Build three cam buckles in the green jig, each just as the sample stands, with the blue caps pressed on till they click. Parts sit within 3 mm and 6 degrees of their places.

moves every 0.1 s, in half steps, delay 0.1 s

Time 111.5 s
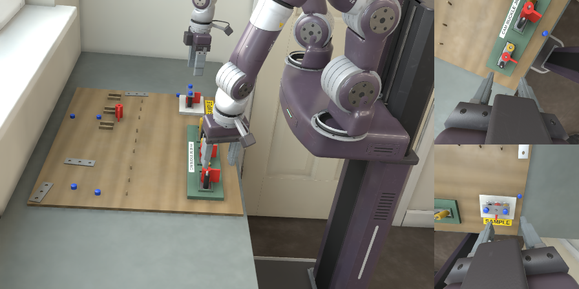C531 R495656620495600499471500596059e536541610 L516659494494599514593501536055e550542494

R400510429495512511500 L526486405491430492500
R400510429497514512500 L528484405489430491500
R400510429497514512500 L530484406490432489500
R402508430498512511500 L530486410492438490500
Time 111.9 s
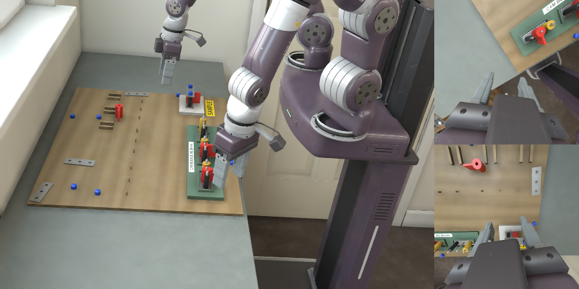C531 R472659604488599498481500598059e525548602 L521656473495600505562500578055e554538487

R400508429498512511500 L526486420494452491500
R404512431496510510500 L522488431495464492500
R420518443497508508500 L515492453496480495500
R439526458499506506500 L510494473497492498500
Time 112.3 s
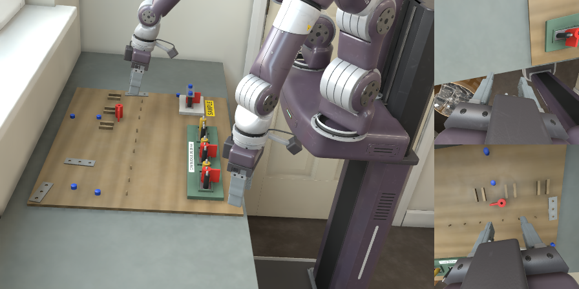C531 R451661589482598498489500599059e515558593 L526653456499600501534500594055e556538480

R464526478 L507496488
R485522493
R497512501 L504498500500500500500
hold
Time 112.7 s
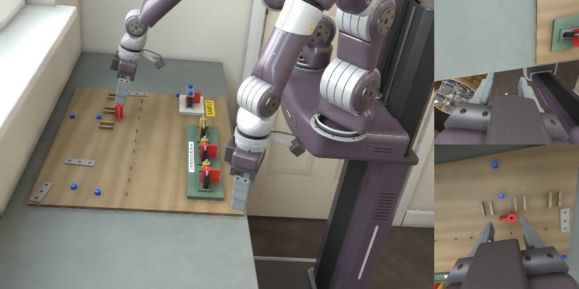C531 R444667584481598498491500600059e510567590 L527653454500600500532500595055e556538479

hold
R502500501499500502500
hold
R502498501
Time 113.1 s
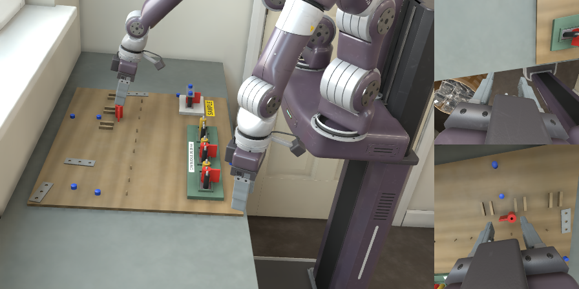C531 R444667584480598498491500600059e509567590 L527653454500600500532500595055e556538479

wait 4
L501498503
R502498504 L500498504
hold
hold
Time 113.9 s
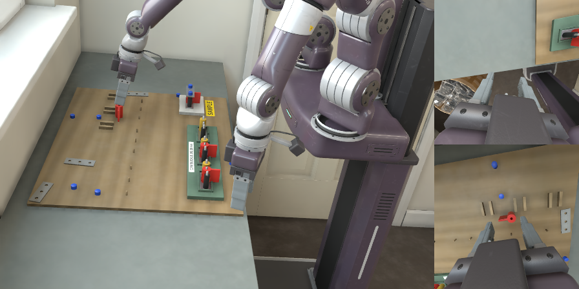C531 R444667585479598498491500600059e510567590 L526653454500600500532500595055e556538479

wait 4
R500512500 Le507508507
R496528500
R494540501502500501500
R494544501
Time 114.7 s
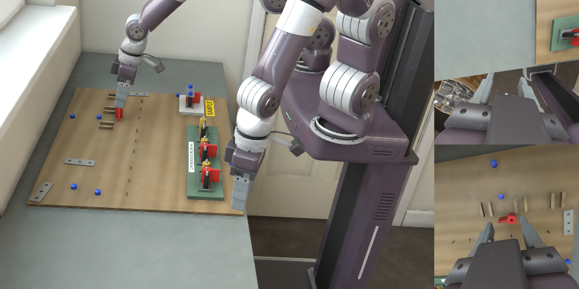C531 R444670584480598498491500600059e509571590 L527653454500600500532500595055e557539480

R498536499
R500522500
R502508501
hold
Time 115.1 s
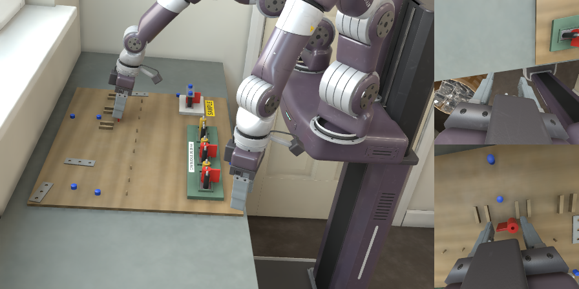C531 R442678584479598499491499600059e506576589 L526653454500600500532500595055e557539480

hold
hold
R502498501500500500460
R502498501500500500460
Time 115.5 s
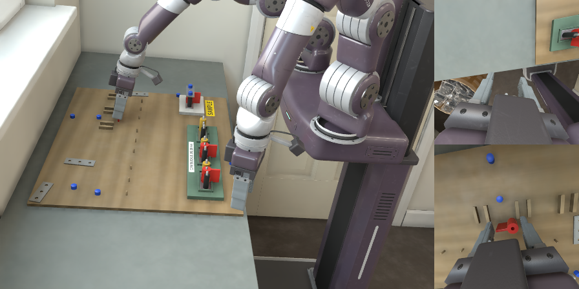C531 R443679584479598499491499600059e506577590 L526653454500600500532500595055e557539480

R502498501500500500460
R502498501500500500490
R502498501500500500490
R502498501500500500490
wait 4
R502482501
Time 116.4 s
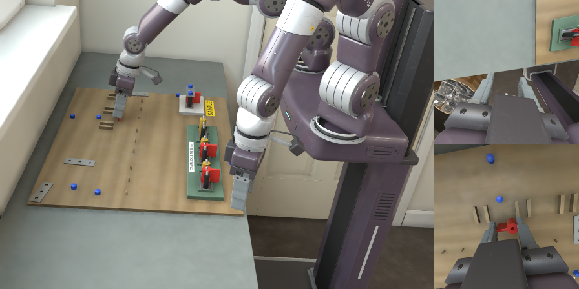C531 R443679584479598499491499600044e506577589 L526653454500600500532500595055e557539480

R502464501
R503436499500496500500
R509416496500490500500
R538418488498474499500
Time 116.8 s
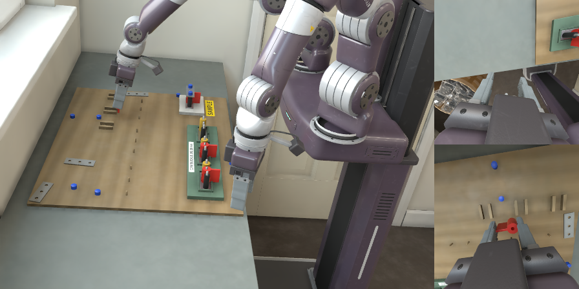C531 R443668584479598498489499599044e508571590 L526653454500600500532500595055e557539480

R569434479498456499500
R589460475500444500500
R598484471501436498500
R599494469499432497500
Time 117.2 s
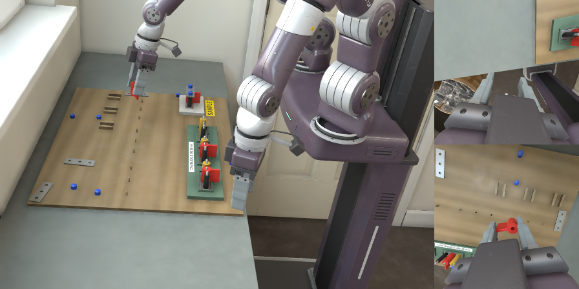C531 R458657579480598491455499589044e519556590 L527653454500600500532500595055e557539480

R598498471499430497500
R600500472499428497500
R598498471499428497500
R601498471499430497500
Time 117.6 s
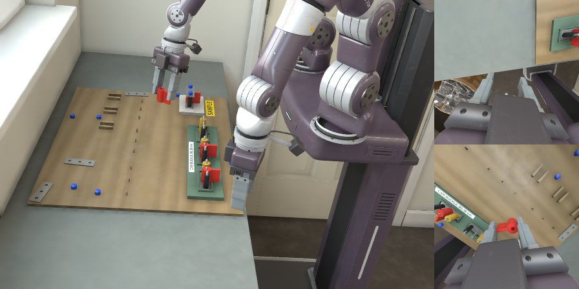C531 R479657572488598483416499554044e528548589 L526653454500600500532500595055e557539480

R601500473501434498500
R595502476501442498500
R585506477499454497500
R567512483499466497500
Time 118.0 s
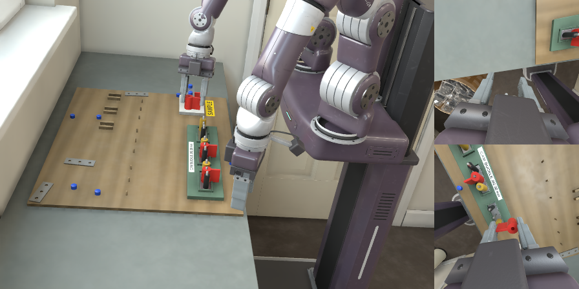C531 R500657566497598480401499511044e537543586 L526653454500600500532500595055e557539480

R551516489498476499500
R532516494500488500500
R515514498500496500500
hold
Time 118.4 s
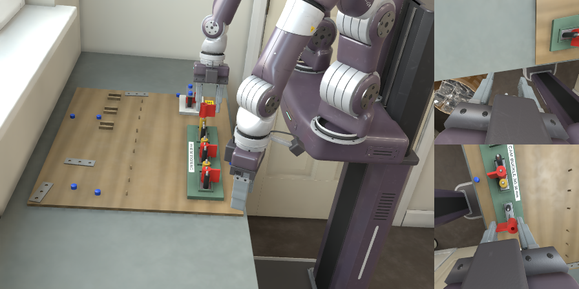C531 R509661564501598480400500496044e540543584 L526653454500600500532500595055e557539480

hold
hold
hold
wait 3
R503504499
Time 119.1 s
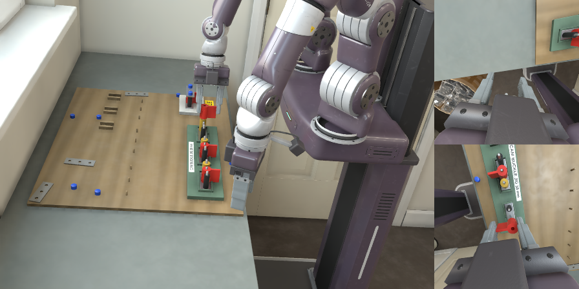C531 R509661564501598480400500496044e539544584 L526653454500600500532500595055e557539480

R504510498499498502500
R504512498
R503512499
R503510499
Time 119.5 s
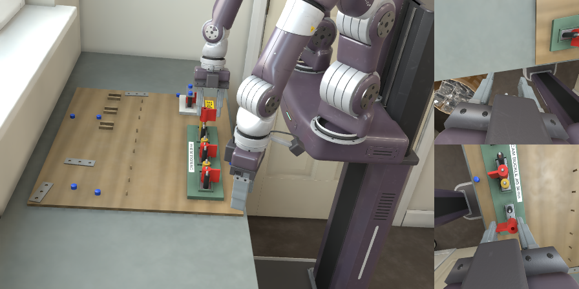C531 R510664563501598480400500495044e538545584 L526653454500600500532500595055e557539480

R502506501
R502502501
hold
hold
R502508501
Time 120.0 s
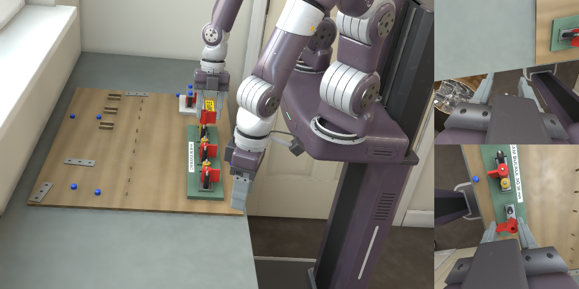C531 R510665563501598479400500495044e537546583 L526653454500600500532500595055e557539480

R503518502
R502528501
R503534502
R502530504
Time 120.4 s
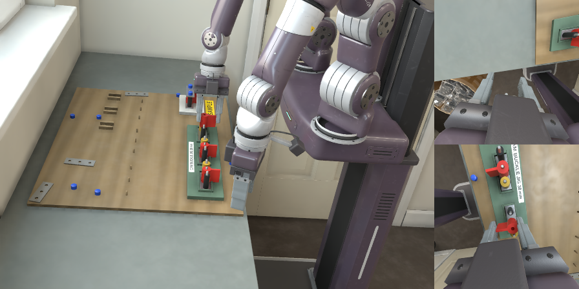C531 R510669563501598479400500495044e535550583 L526653454500600500532500595055e557539480

R501522503
R502514501
R503508499
R502502501
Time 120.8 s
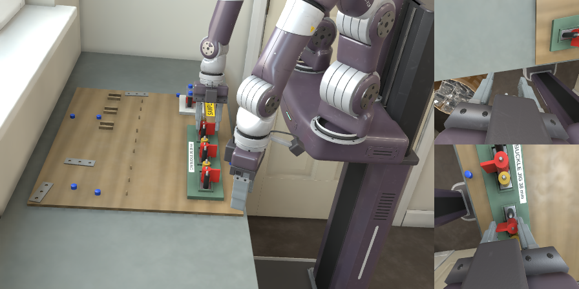C531 R510675563501598479400500495044e533554582 L526653454500600500532500595055e557539480

hold
hold
R502500501500500500511
hold
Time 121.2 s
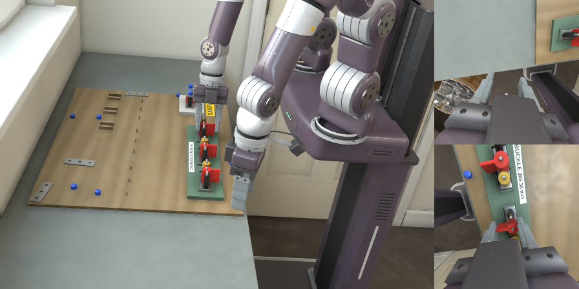C531 R510675563500598479400499495044e533555582 L526653454500600500532500595055e557539480

hold
hold
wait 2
R502484501
R500464504500502500500
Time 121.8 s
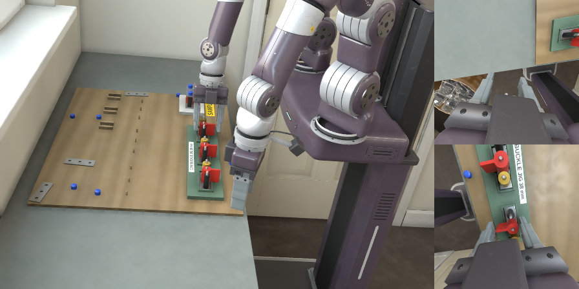C531 R510676563500598479400499495055e533555582 L526653454500600500532500595055e557539480

R489444514500508500500
R472434530500518500500
R450452554500530500500
R433478574500542500500
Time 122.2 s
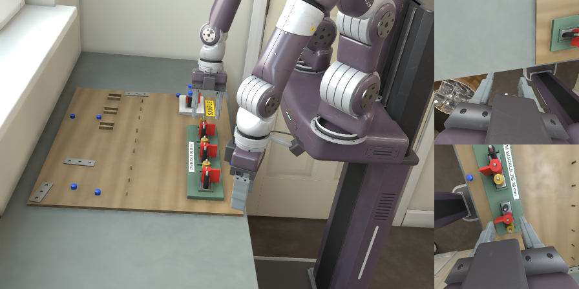C531 R507664566499598479400499502055e537546585 L526653454500600500532500595055e557539480

R422492584500552500500
R422500584500558500500
R426502581502560501500
R425500583502564501500
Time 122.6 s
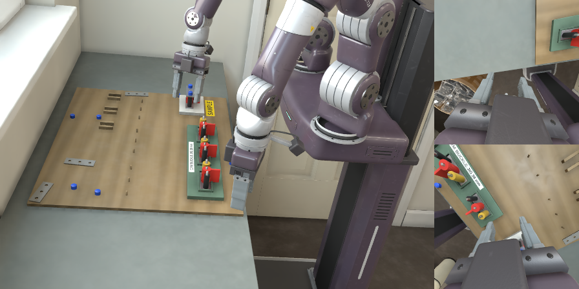C531 R491661583492598480408500538055e532547595 L526653454500600500532500595055e557539480

R425500583500566500500
R427500584500566500500
R426500586502564501500
R424500585502560501500
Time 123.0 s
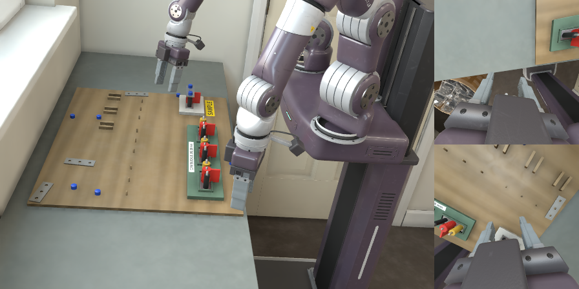C531 R474662601484598486436501577055e525551603 L526653454500600500532500595055e557539480

R425502583502556501500
R429504581502550501500
R439512568502538501500
R453520553502528501500
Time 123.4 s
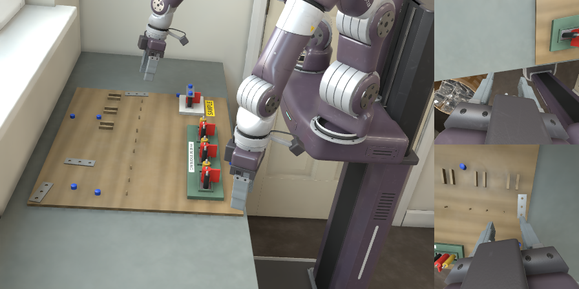C531 R458662619481598494474501596055e518559611 L526653454500600500532500595055e557539480

R471522532501516503500
R486520515501506503500
hold
R502502501
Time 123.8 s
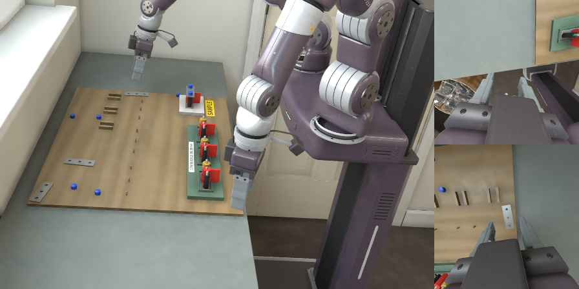C531 R450667627480598497487500599055e514567614 L526653454500600500532500595055e557539480

hold
hold
hold
R500510500500502500485
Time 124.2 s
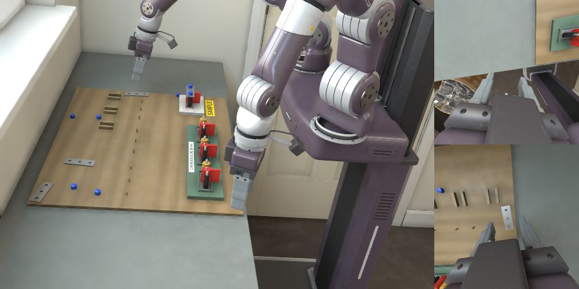C531 R450667627479598497487500599055e514567614 L526653454500600500532500595055e557539480

R498524499
R496540500
R496552500
R497550501
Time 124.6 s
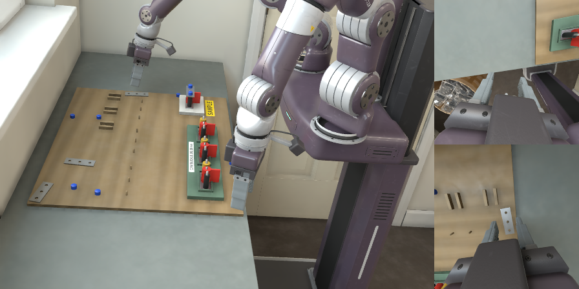C531 R449674627480598497488500599040e512571615 L526653454500600500532500595055e557539480

R497538501
R500524500
R501514498
hold
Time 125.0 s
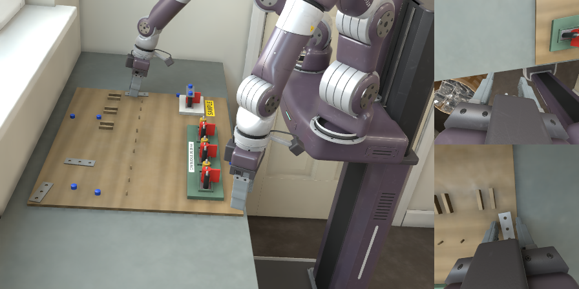C531 R449682627480598497488500599040e509578615 L526653454500600500532500595055e557539480

hold
R502500501
hold
R502500501500498500460
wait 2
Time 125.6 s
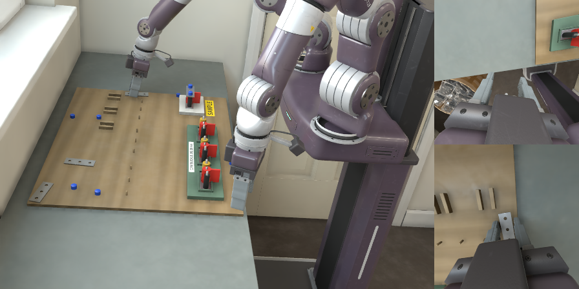C531 R449683627480598497487500599025e509579615 L526653454500600500532500595055e557539480

hold
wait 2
R501482498
R501460498
R504424498500498500500
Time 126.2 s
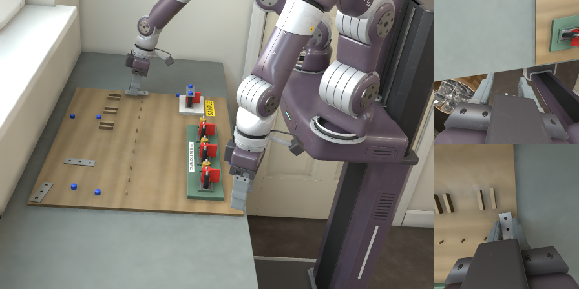C531 R449680627480598497487500599025e509578615 L526653454500600500532500595055e557539480

R508402491500492500500
R526416457500480500500
R545442424500470500500
R556470405498462499500
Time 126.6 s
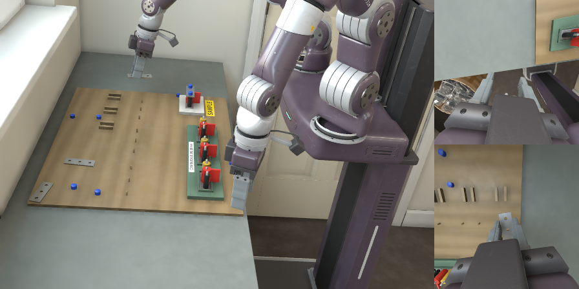C531 R452663621479598496476499597025e515564612 L526653454500600500532500595055e557539480

R564488396499458497500
R564496396499454497500
R565498395498450499500
R566498397498448499500e517472454 Le502500501
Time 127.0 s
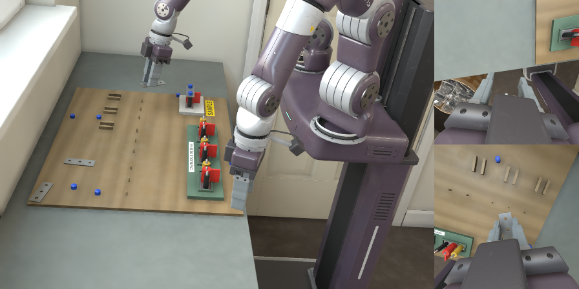C531 R466661598482598490446499584025e522554602 L526653454500600500532500595055e557539480

R566498397498446499500
R567498396498444499500
R567498396498444499500
R564496396498448499500
